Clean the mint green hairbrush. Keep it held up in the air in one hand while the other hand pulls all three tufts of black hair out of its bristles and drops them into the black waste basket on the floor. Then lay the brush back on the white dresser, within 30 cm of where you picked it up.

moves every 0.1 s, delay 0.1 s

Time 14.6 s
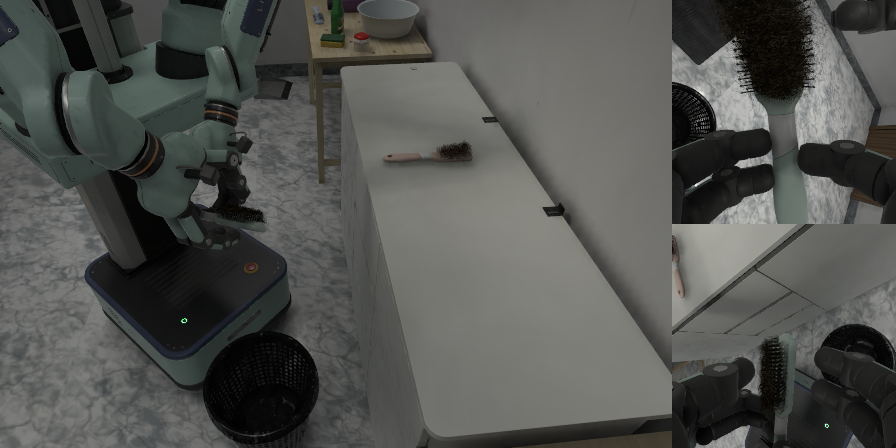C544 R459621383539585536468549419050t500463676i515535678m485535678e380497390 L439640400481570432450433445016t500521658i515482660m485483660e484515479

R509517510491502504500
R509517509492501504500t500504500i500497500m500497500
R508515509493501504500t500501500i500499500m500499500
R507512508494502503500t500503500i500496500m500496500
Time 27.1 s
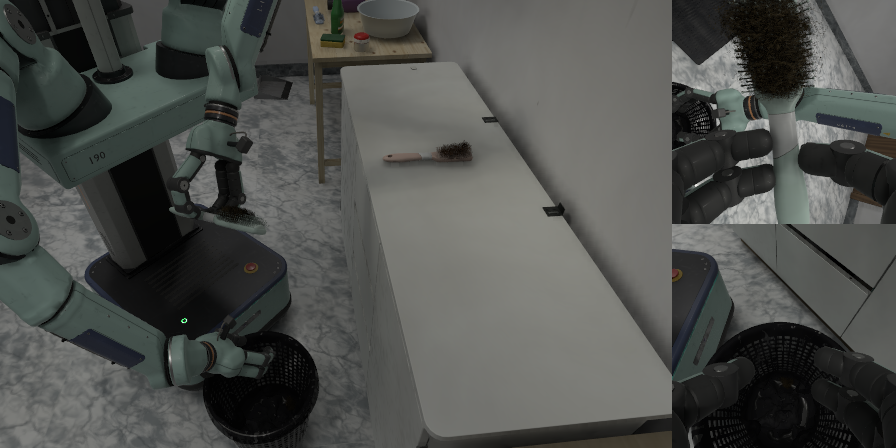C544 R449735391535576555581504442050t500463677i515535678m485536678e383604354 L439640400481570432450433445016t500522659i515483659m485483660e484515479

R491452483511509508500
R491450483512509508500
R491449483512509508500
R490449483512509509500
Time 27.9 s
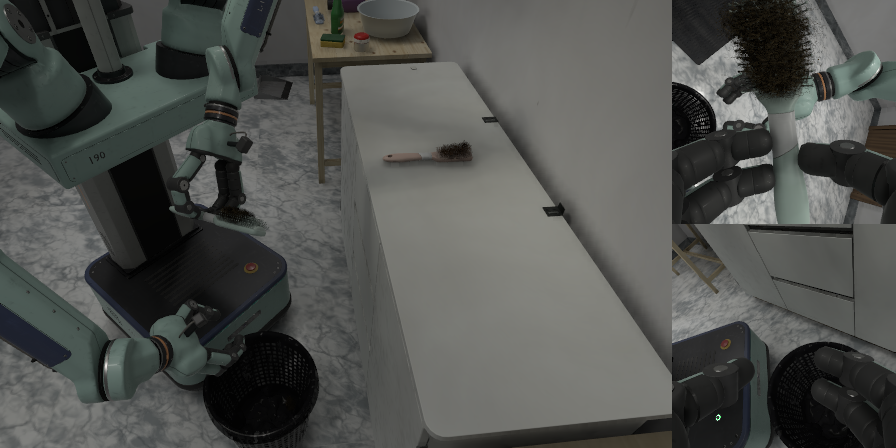C544 R441695377536565567558540430050t500463677i515535678m485536678e376572347 L439640400481570431450433445016t500521659i515483660m485483660e485515479

R490449483512509508500
R491449484512510508500
R493449486511510509500
R494448489510511509500
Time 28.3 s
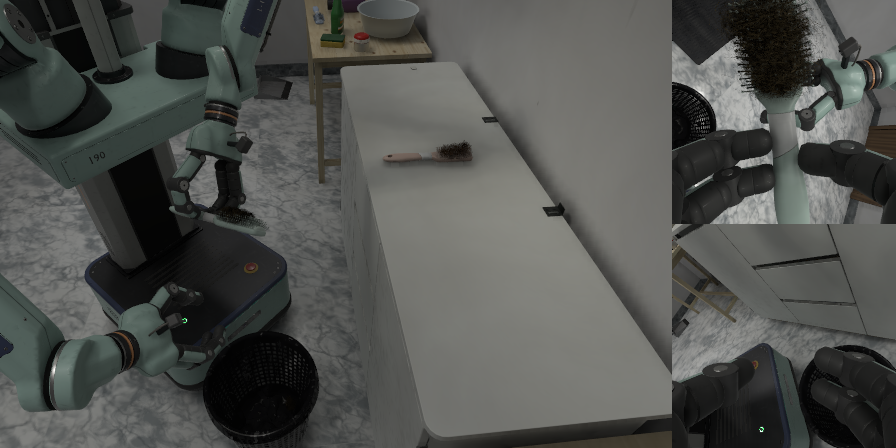C544 R437673370539558572543558430050t500463677i515535678m485536678e371558348 L439640400481570432450433445016t500521659i515483660m485483660e485515479

R498446494507511510500
R501446498505512510500
R505445503502513511500
R507447507500513511500
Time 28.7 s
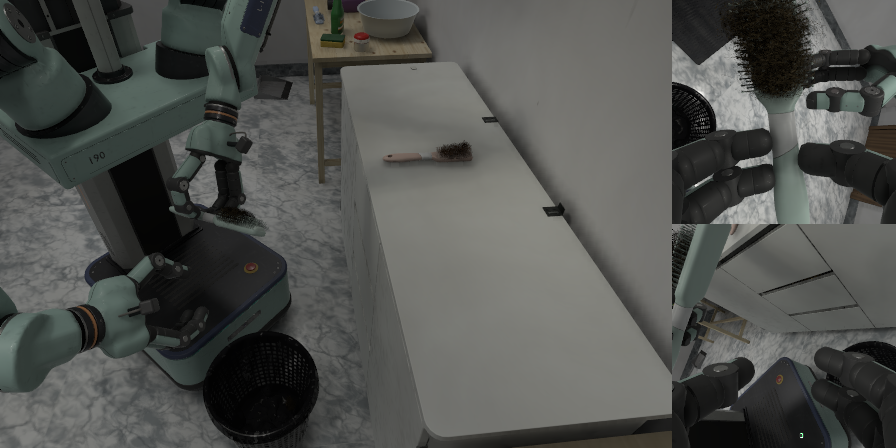C544 R436651367543557571522569431050t500463677i515535678m485536678e368539353 L439640400481570432450433445016t500521659i515483660m485483660e485515479

R511447512498513511500
R513449516496513512500
R514450518495513512500
R515453519495512512500
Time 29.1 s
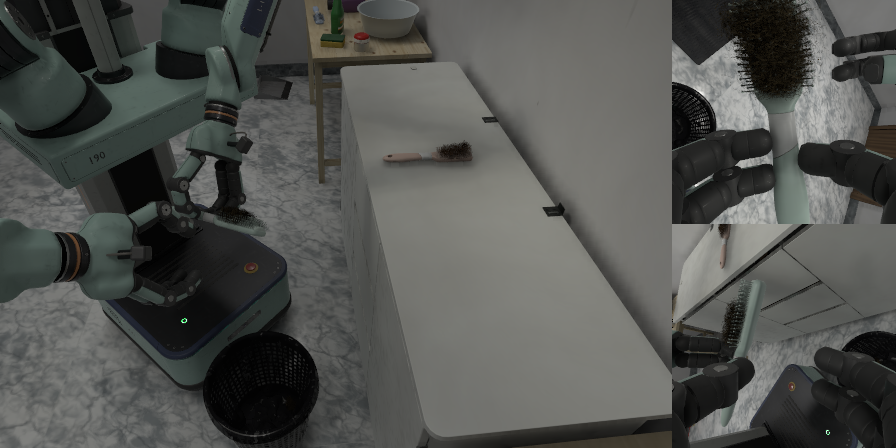C544 R441629371546566560495569428050t500463677i515535678m485536678e367514367 L439640400481570432450433445016t500521659i515483660m485483660e485515479

R517466520493511511500
R519483522492509510500
R520505524490506509500
R520521523489504508500
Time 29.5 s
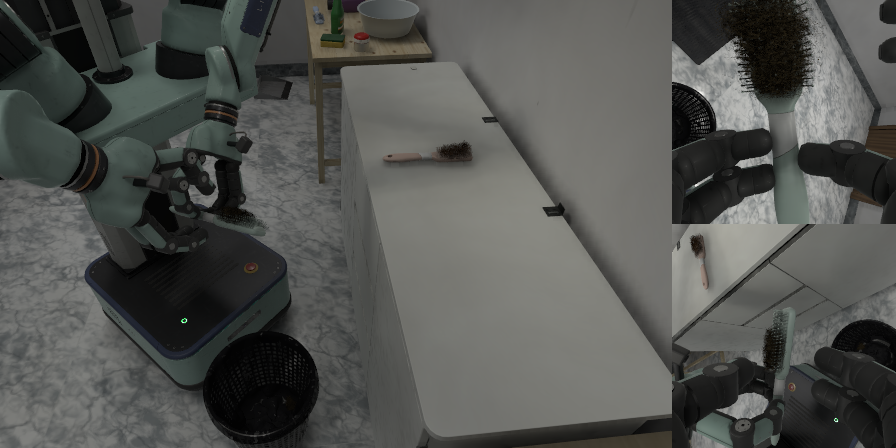C544 R448615379543578545473559424050t500463677i515535678m485536678e367497384 L439640400481570432450433445016t500521659i515483660m485483660e484515479

R518527520490503506500
R514525516490503505500t500502500i500498500m500498500
R511520513491502504500i500499500m500499500
R509517511492501504500t500506499i500495499m500495499
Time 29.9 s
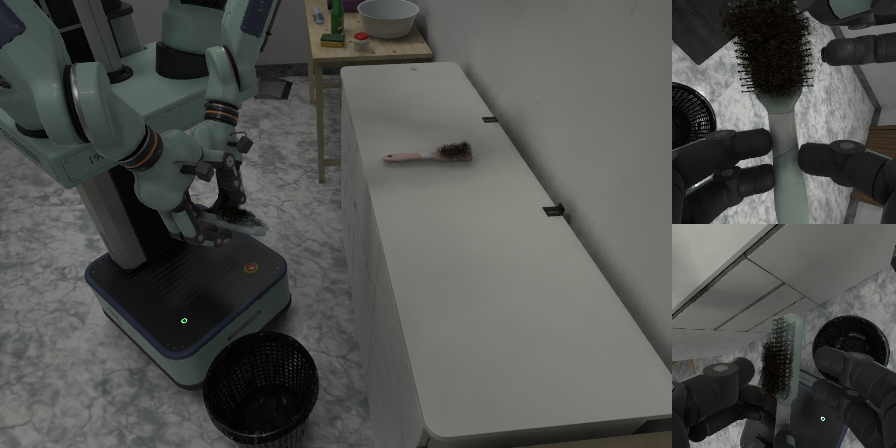C544 R454623386537587533464546419050t500463677i515535678m485536678e377496389 L439640400481570432450433445016t500521659i515483660m485483660e484515479

R508515508493501504500t500502500i500497500m500497500
R506513507494501503500t500505500i500495500m500495500
R504508504t500502500i500499500m500499500
Rt500508498i500494499m500494499
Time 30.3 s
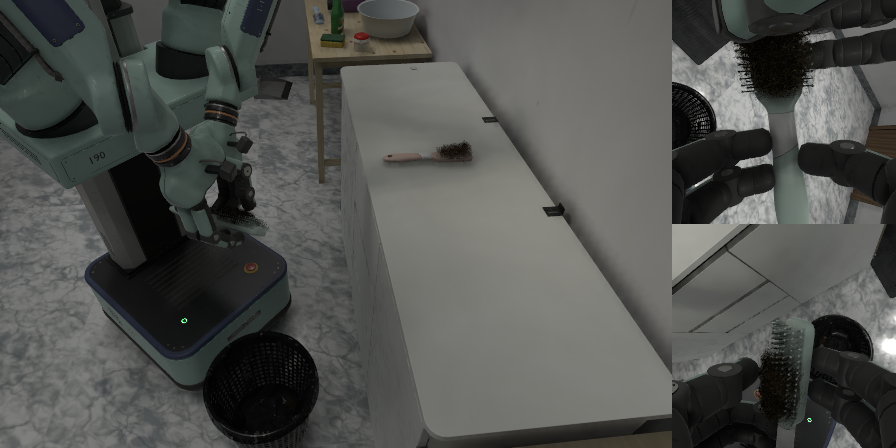C544 R458631391532592522460534415041t500467676i515531678m485531678e386496394 L439640400481570432450433445016t500521659i515483660m485483660e484515479

R500500500499501500500t500501500i500498500m500498500
Rt500504499i500497499m500497499
R500499501500500500500t500498501i500500501m500500501
hold
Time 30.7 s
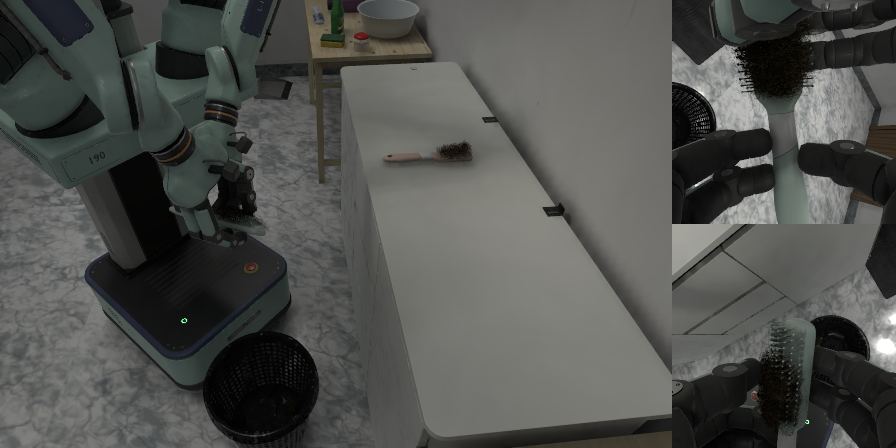C544 R459632391532593520459532415034t500472676i515528677m485528677e387496395 L439640400481570432450433445016t500521659i515483660m485483660e484515479

Ri500501501m500501501
Rt500500501i500499500m500499500
Rt500504500i500495500m500495500
Rt500508500i500494500m500494500
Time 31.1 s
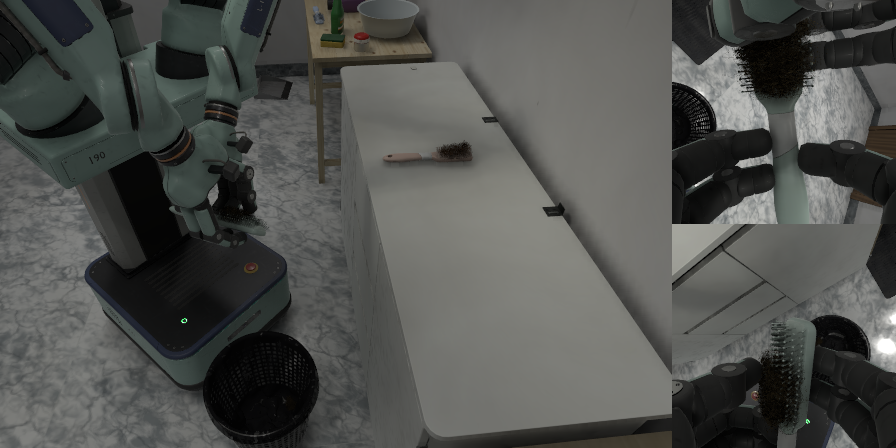C544 R458632391532593520459533415036t500470677i515529678m485529678e387496395 L439640400481570431450433445016t500521659i515483660m485483660e484515479

Rt500506500i500494500m500494500
Rt500506500i500500499m500500499
Rt500505498i500495498m500495498 Lt500486492i500510495
Rt500511496i500490497m500490497
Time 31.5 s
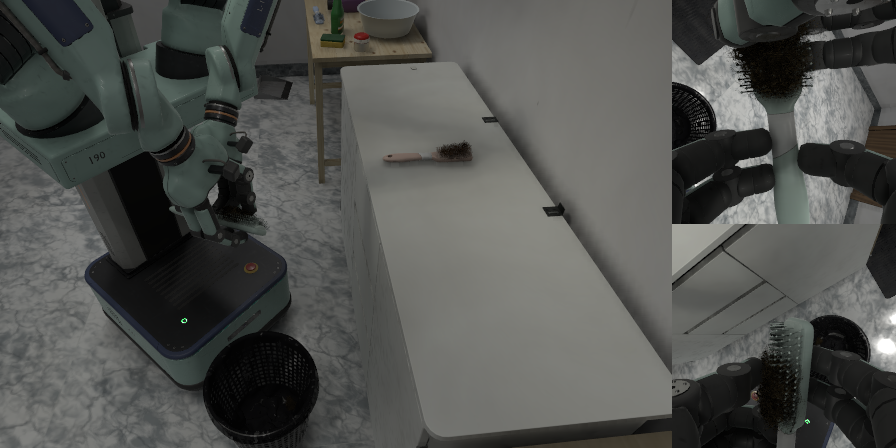C544 R458632391532593520460533415030t500473678i515526679m485526679e387496395 L439640400481570431450433445016t500521658i515483660m485483660e484515479

Rt500516494i500485496m500485496
Rt500518493i500484495m500484495
hold
Rt500518493
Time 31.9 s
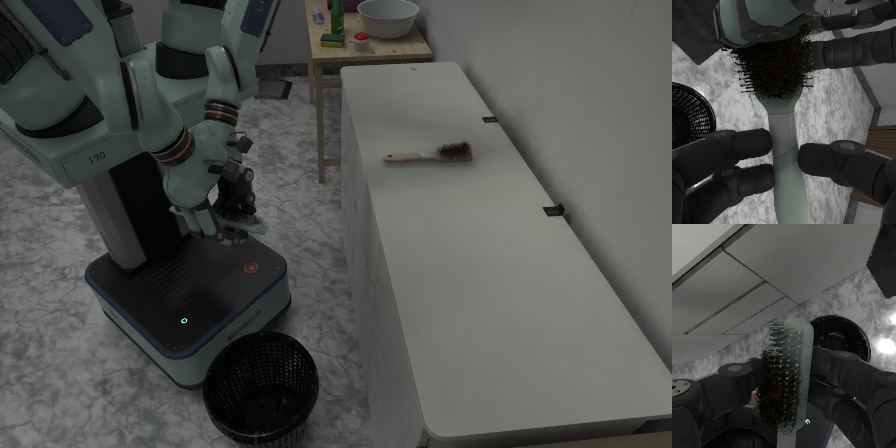C544 R458632391532593520460533415027t500475677i515524678m485524678e387496395 L439640400481570431450433445016t500521658i515483660m485483660e485515479

R500500499502499499500
R499499499505499497500
R498499497509498495500
R497499496512498494500i500486496
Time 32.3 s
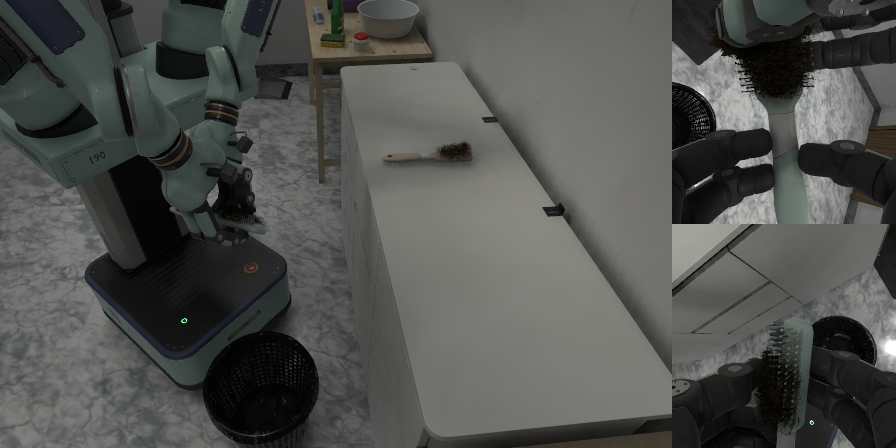C544 R458632391534591525462538416027t500475677i515524678m485524678e385497392 L439640400481570431450433445016t500521658i515483660m485483660e484515479

R497499496513497493500m500486496
R498499496514497492500
R498499496515497492500
R497500495516497492500
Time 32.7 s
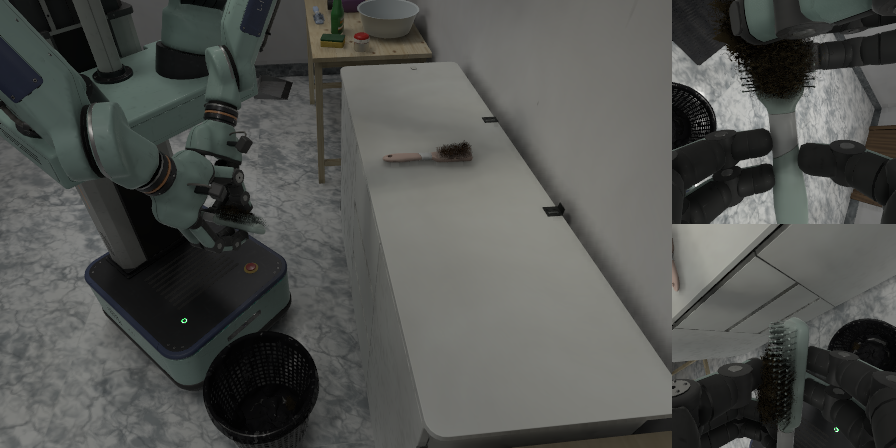C544 R458631390541582540468554422026t500475677i515523678m485523678e378504380 L439640400481570431449433445016t500521658i515483660m485483660e484514479

R497500495516496491500
R497500495516496491500
R497500495515497491500
R498501495515497492500
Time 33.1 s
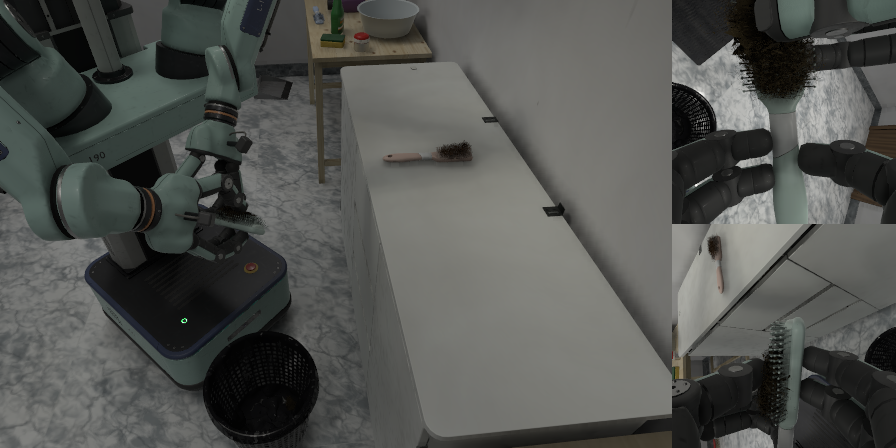C544 R457631388548564561481575437025t500476676i515523678m485523678e374515368 L439640400482570432449433445016t500521658i515483660m485483660e484514479

R498501495515497492500
R498501495514497492500
R497501495512497493500
R498501496511498494500
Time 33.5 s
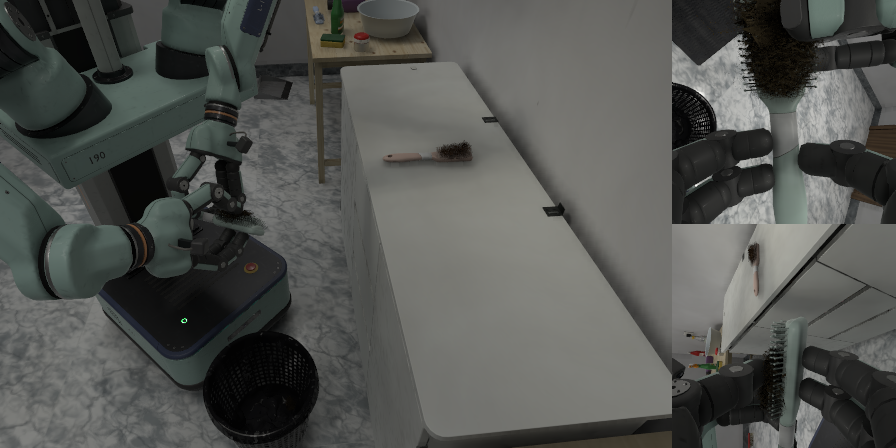C544 R456631387551544574493588452025t500476676i515523678m485523678e371528358 L439640400481571432449434445016t500521658i515483660m485483660e484514479

R499501496510498495500
R499501497509498495500
R498501497508498495500t500512496i500490497m500490497
R498501497508498495500t500507498i500493498m500494498
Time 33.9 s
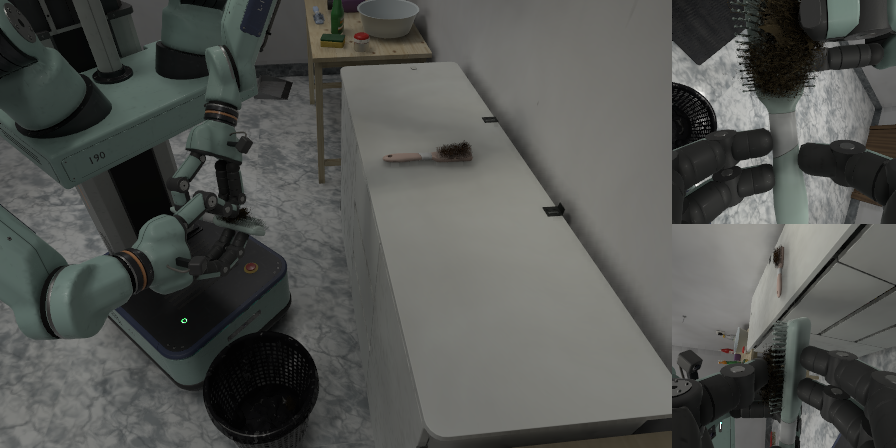C544 R455631386551530580501593464021t500478676i515522678m485522678e370539353 L439640400481571432449434445016t500521659i515483660m485483660e484514479

R498501496508498496500t500502499i500497499m500498499
R499502497508499496500t500499501i500500501m500500501
R499502498506499497500m500500501
hold
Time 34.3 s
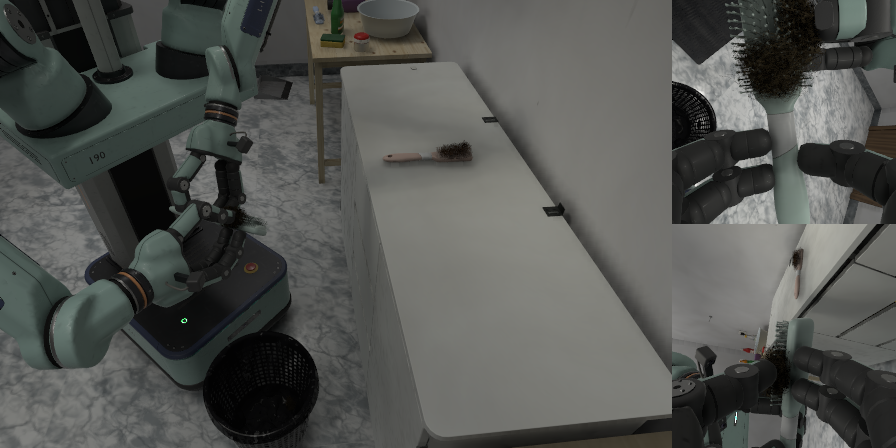C544 R455631384551518584507597475013t500482675i515517677m485518677e369548350 L439640400481570432450433445016t500521658i515482660m485483660e484515479

Rt500502500i500498500m500498500
Rt500503499i500497499m500497499
R500500500t500502500i500499500m500498500
Ri500499500
Rm500499500 Lt500487493i500511495m500513493
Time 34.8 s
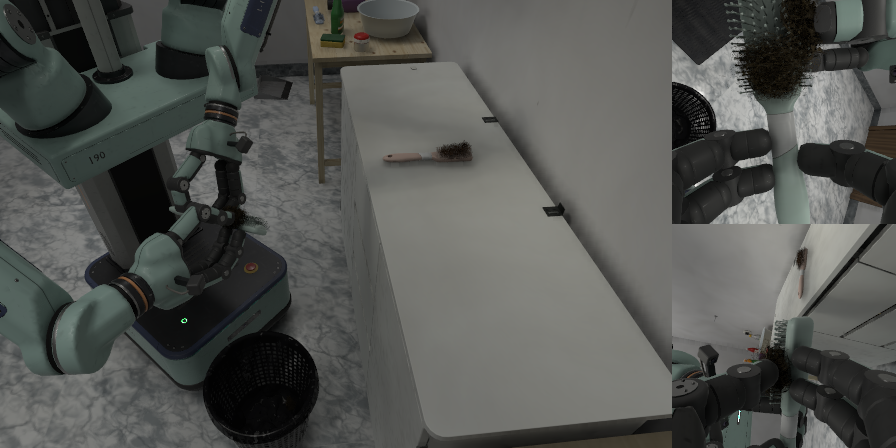C544 R454631384551517585508597476009t500484675i515516677m485516677e368550349 L439640400481570431450433445016t500521658i515482660m485483660e485515479

R500501500501500499500t500501500i500499500
R500501499502500499500i500499500m500499500
R500502498503499498500t500502500i500499500
R500502499503499498500i500498500m500498500
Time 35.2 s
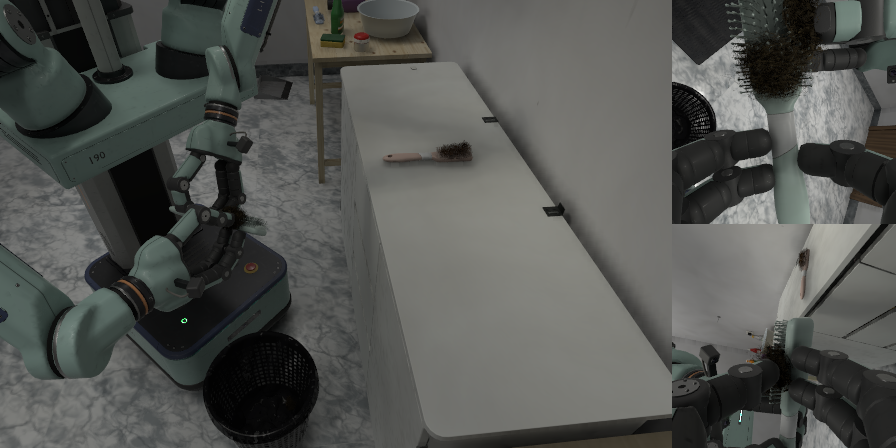C544 R454631383551515585509597478008t500485675i515515677m485515677e368552349 L439640400481570431450433445016t500521658i515482660m485483660e485515479

R499502499503499498500t500503499i500498499m500497499
R499502499503500499500t500499502i500500501m500499501
R500502499502500499500t500501502i500498501m500498501
R500502499502499499500m500498501
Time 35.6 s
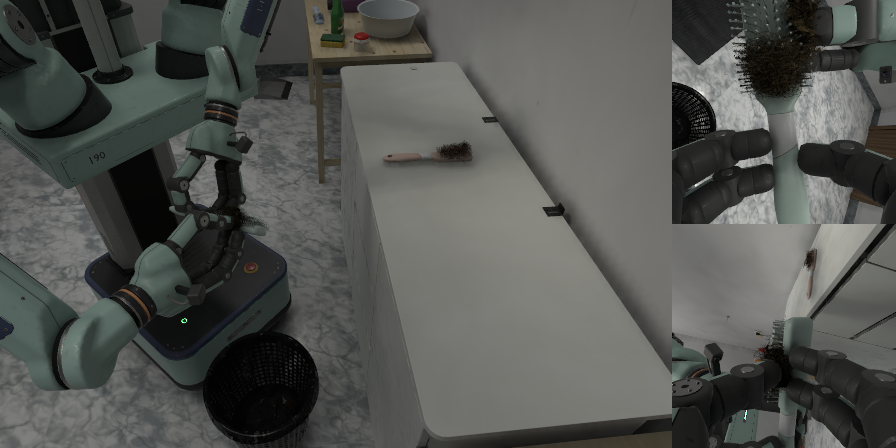C544 R454632383550509586512598482006t500486676i515514677m485513677e368556348 L439640400481570432450433445016t500521658i515483660m485483660e484515479

R500502499503499498500t500504500i500496500m500496500
R500502499504499498500t500505500i500496500m500495500
R500501499503500498500t500505500i500496500m500495500
Rt500505500i500496500m500495500
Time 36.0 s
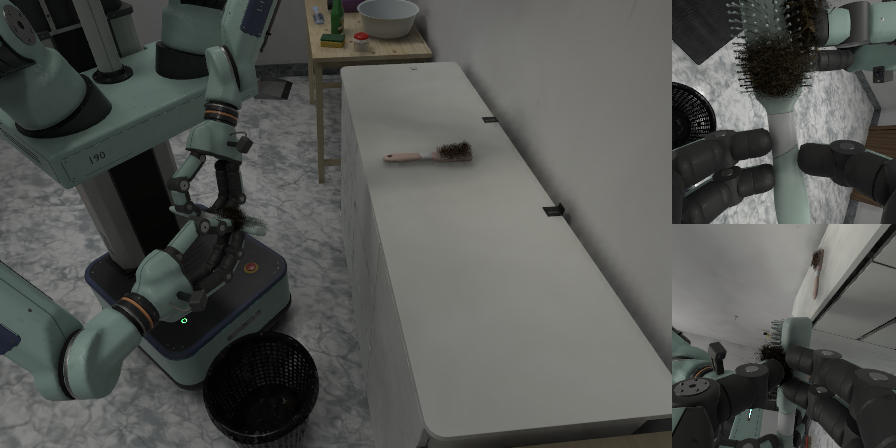C544 R454633382549504587515598487000t500489677i515510678m485509678e369561347 L439640400481570432450433445016t500521658i515482660m485483660e485515479

Rt500506500i500495500m500495500
Ri500495500m500500499
Rt500502499i500494499m500501499
Rt500508496i500494497m500494498
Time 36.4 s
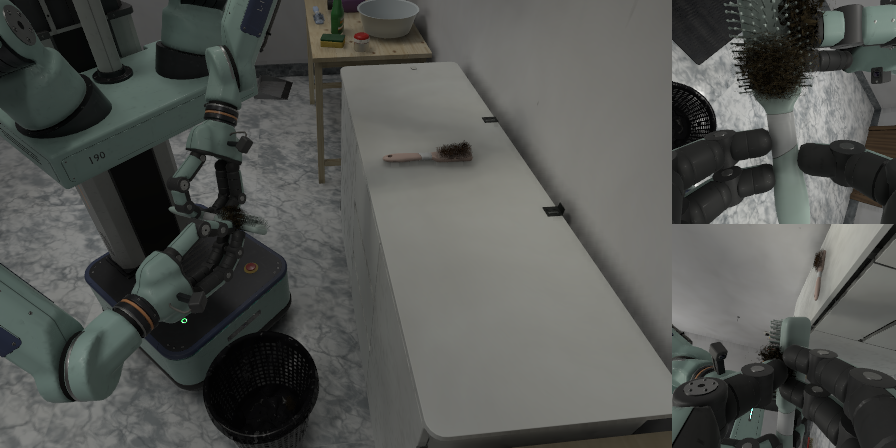C544 R454633382550504587515598487000t500492678i515508679m485507678e368562347 L439640400481570431450433445016t500521658i515482660m485483660e484515479

hold
hold
Rt500508496i500494497m500495498
R499499500t500509496i500493497m500494498
R497498496i500492497
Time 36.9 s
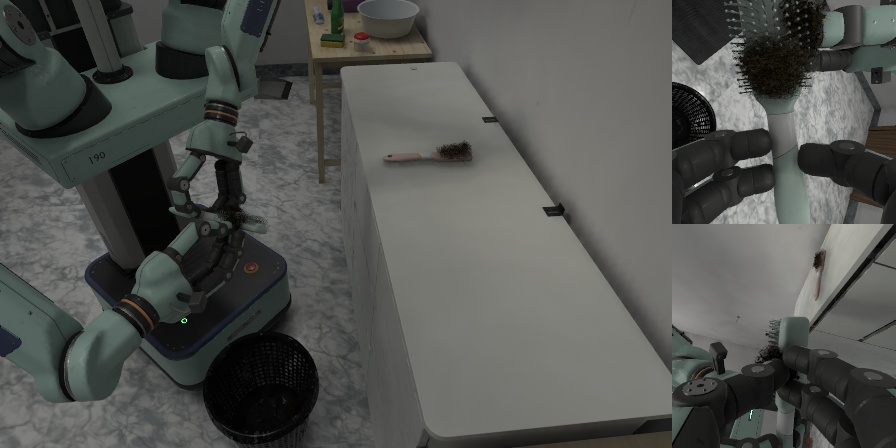C544 R454633382550504587515598487000t500493677i515508679m485505678e368562347 L439640400482570431450433445016t500521658i515482660m485483660e485515479

R495496492t500510496m500493498
R493492489499500501500t500511495i500491496m500493497
R491489488496501502500i500490496
R491487490493501504500t500512494m500492496
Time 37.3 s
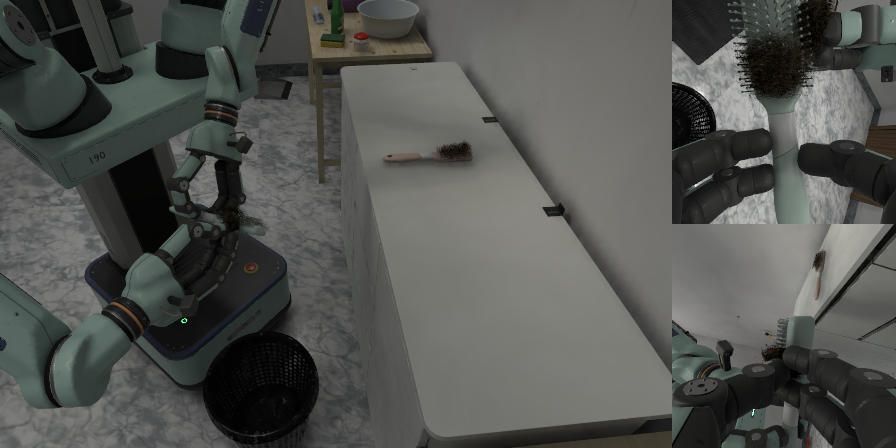C544 R452630379550505587514598486000t500493677i515508679m485504678e367560347 L439640400481570431450433445016t500521658i515483660m485483660e484515479

R492485492490502506500t500513494i500489496
R494484494489502506500
R493484494489502506500
R493485494489502506500
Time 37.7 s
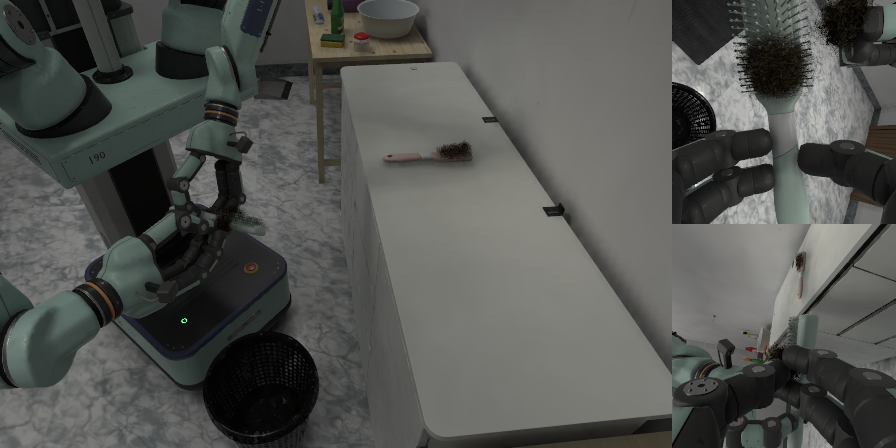C544 R448625375551521583506596472000t500494677i515508679m485504678e364546350 L439640400481570431450433445016t500521658i515483660m485483660e484515479

R493485494489502506500
R495487496491502505500
R496490496493501504500
R498494498
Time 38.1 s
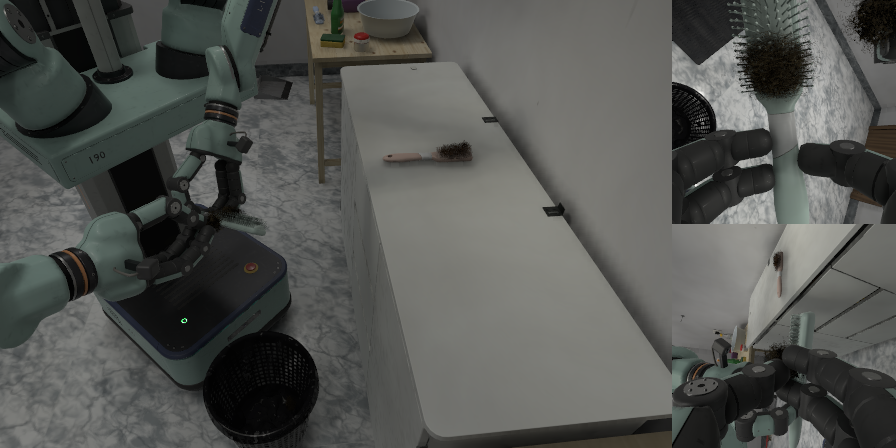C544 R446620373552535578498592460000t500494677i515508679m485504678e362530355 L439640400481570431450433445016t500521658i515483660m485483660e485515479

R499498499499500501500t500512494
R500500500
hold
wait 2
R496512497497498498500
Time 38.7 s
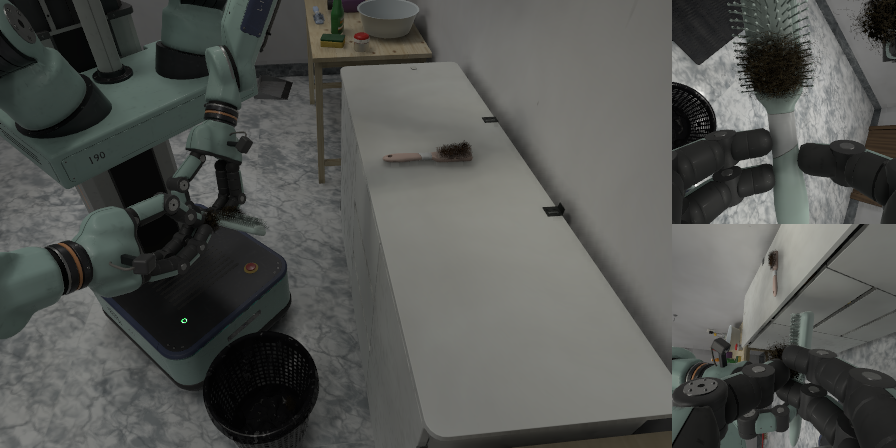C544 R445618372551539577496590457000t500494677i515508679m485504678e362527357 L439640400481570432450433445016t500521658i515483660m485483660e484515479

R491526493494495495500
R488540491491492493500
R487547490489490492500
R488552492488490491500
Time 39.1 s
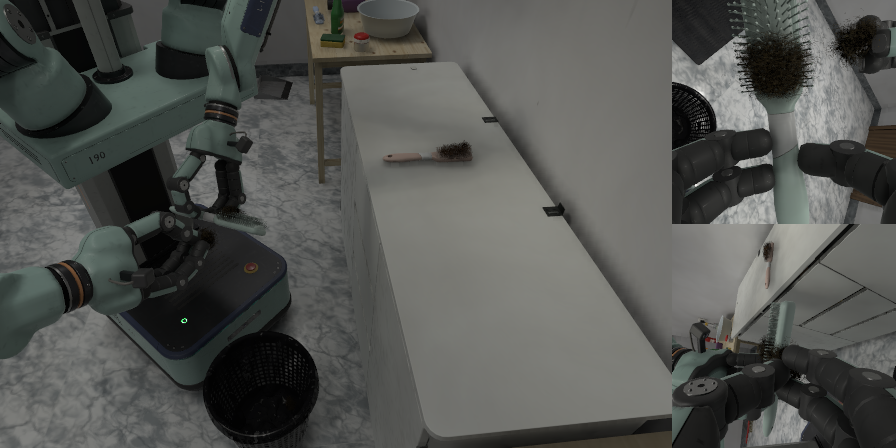C544 R442628370548542577504587450000t500494677i515508679m485504678e362534354 L439640400481570432450433445016t500521658i515483660m485483660e484515479

R490554495487489490500
R493555499487489490500
R496556501487489491500
R499556505487489491500
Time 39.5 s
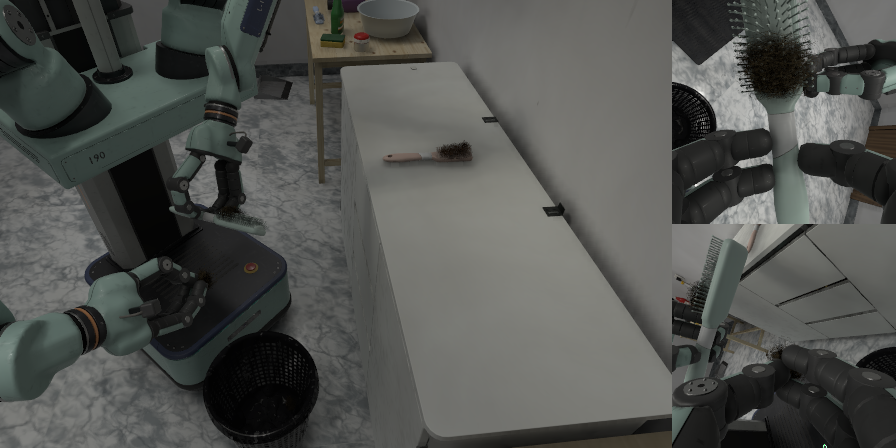C544 R438651368543549576525575438000t500494677i515507679m485504678e363548349 L439640400481570432450433445016t500521658i515483660m485483660e484515479

R502555508487490491500
R504554512487490491500 Lt500487494i500511494m500513492
R506554515487490491500
R509553517487490491500
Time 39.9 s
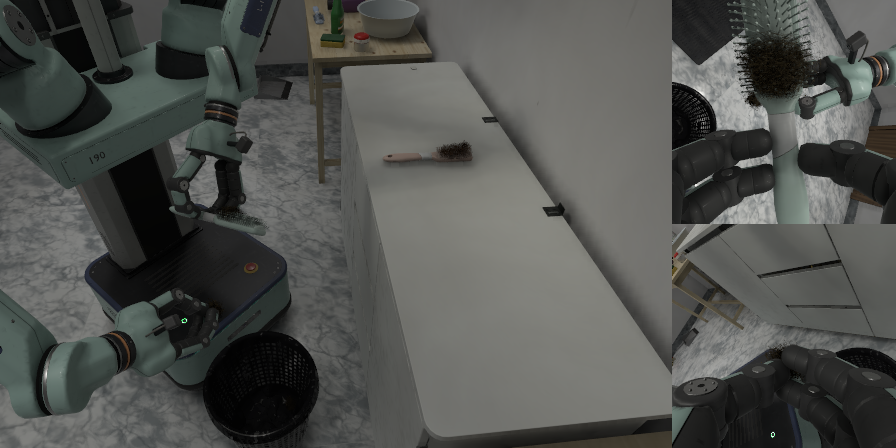C544 R438675371538557573544558432000t500494677i515507679m485504678e367563346 L439640400481570432450433445016t500521658i515483660m485483660e484515479

R510552517487490492500
R510552518487491492500
R510552519487491491500i500491496
R510552518487490491500
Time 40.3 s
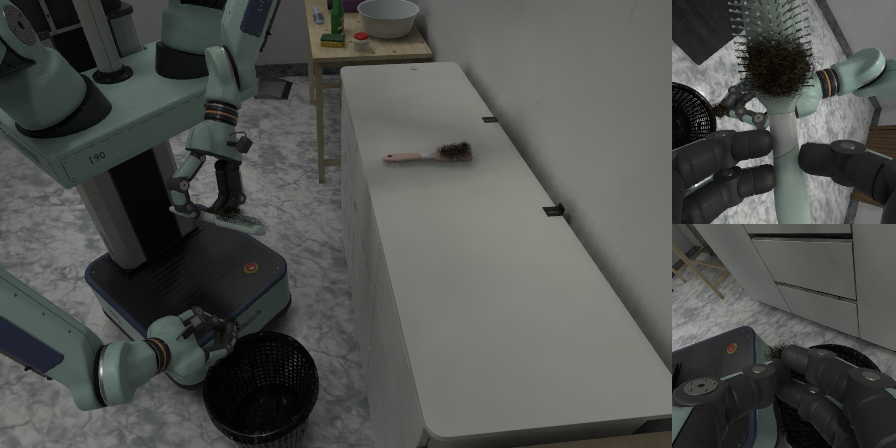C544 R442698378535565568561540431000t500494677i515507679m485504678e372578346 L439640400481570432450433445016t500522659i515483659m485483659e484515479

R510552518487490491500
R510552519488491491500
R509551518488491492500
R509547516489491492500
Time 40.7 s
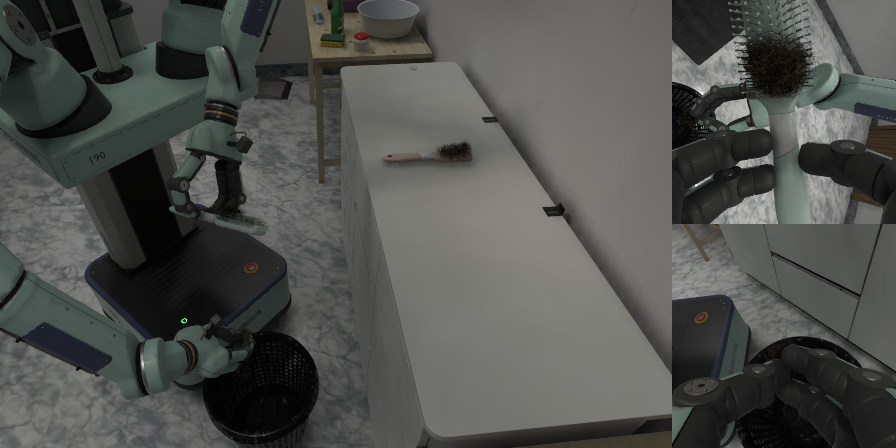C544 R446720386535571561575519436000t500494677i515507679m485504678e377595349 L439640400481570432450433445016t500522659i515483659m485483659e484515479

R508541515490492493500
R506531511492495495500
R504521507494497497500t500511495m500493497
R502510503496498498500t500501498i500500498m500502499
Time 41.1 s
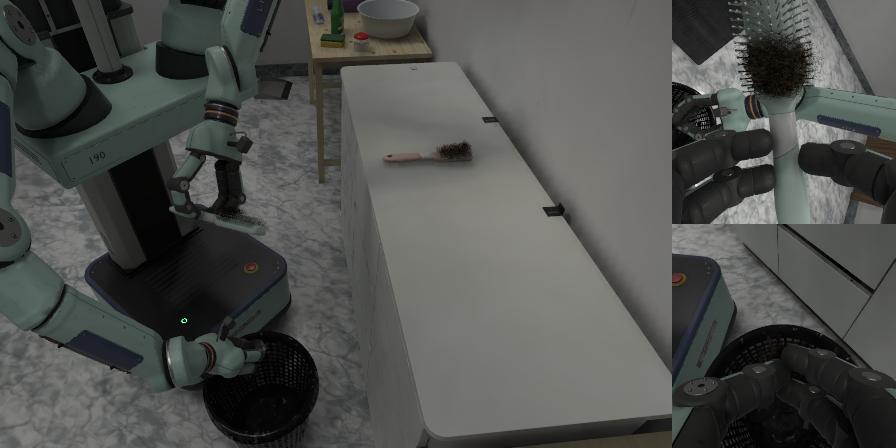C544 R450738392535576555583503444000t500494677i515507679m485504678e380608354 L439640400481570432450433445016t500522659i515483659m485483659e484515479

Rt500486500i500516500m500512500
R500500499t500472500i500526500m500529501
Ri500525500m500526501
Rt500482500m500520500
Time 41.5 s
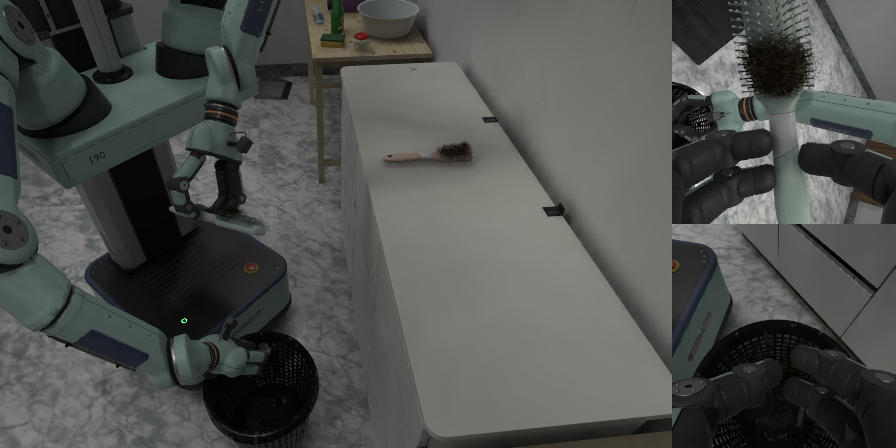C544 R450740392535577553584500445014t500481677i515520678m485515678e381610355 L439640400481570432450433445016t500522659i515483659m485483659e484515479

hold
hold
hold
hold
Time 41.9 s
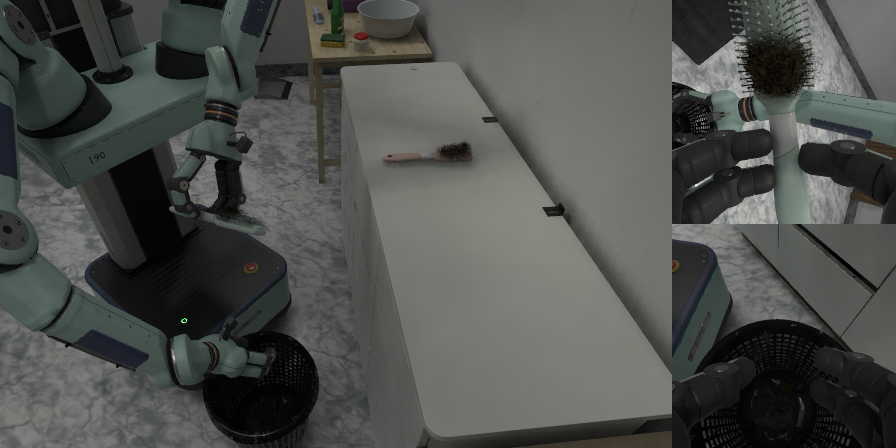C544 R450740392535577553584500445049t500464677i515535678m485535678e381610355 L439640400481570432450433445016t500522659i515483659m485483659e484515479

Lt500486492i500510495m500512494
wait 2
R498488496503503502500
R495475492506505504500
R493463487508507506500
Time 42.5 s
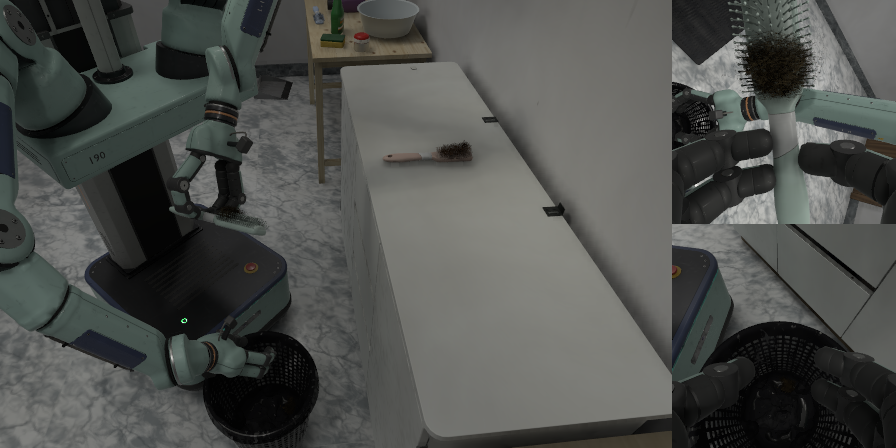C544 R450737391535576554582503443050t500463677i515536678m485535678e380609355 L439640400481570432450433445016t500522659i515483659m485483659e484515479

R492457485510508507500
R491452483511509508500
R490450483512509508500
R491450483512509508500e486466491
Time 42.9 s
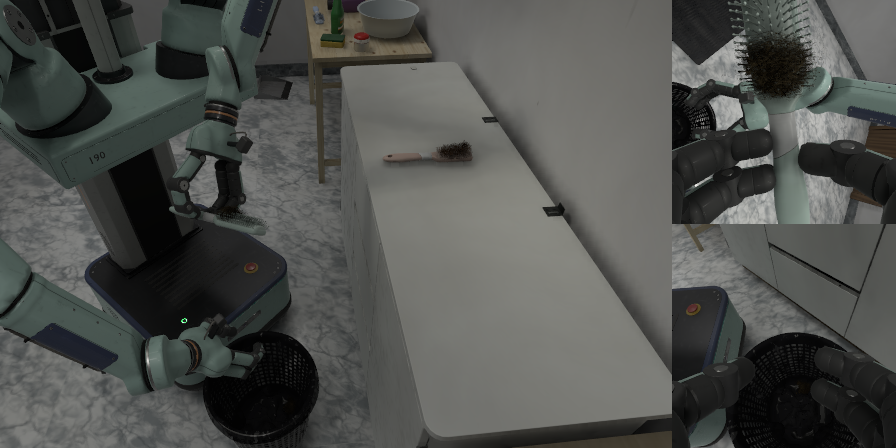C544 R446719385535572560573519435050t500463677i515536678m485535678e377595349 L439640400481570432450433445016t500522659i515483659m485483659e485515479

R490450483512509508500e487466493
R490450483512509509500e488466495
R491449482512509509500e490465497 Le500499499
R491450483512509508500e490468498
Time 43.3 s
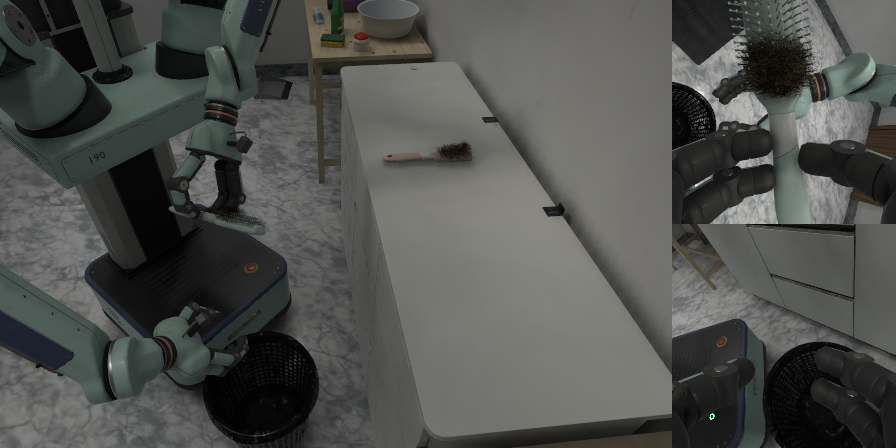C544 R442697378535566567560538430050t500463677i515536678m485535678e371579346 L439640400481570432450433445016t500522659i515483659m485483659e484515479

R490450483512509508500
R490450483512509508500
R490450483512510508500
R492449486511510509500
